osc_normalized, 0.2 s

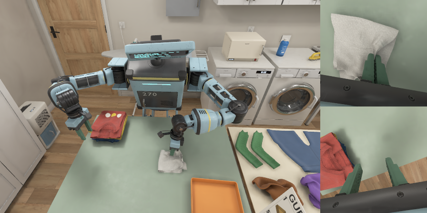R 491 -323 210, 3 14 -99, 98 -18 1, 49. L 453 105 39, 11 -14 -98, -99 5 -12, 2. Base. Camera 1082 93 869, -78 -6 -62, -7 100 -1

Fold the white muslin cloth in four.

[0.000, 0.000, 0.000, 0.000, 0.000, 0.000, 0.11, 0.011, -0.002, 0.049, 0.001, -0.036, 0.001, 1.00, 0.000, 0.000, 0.000]
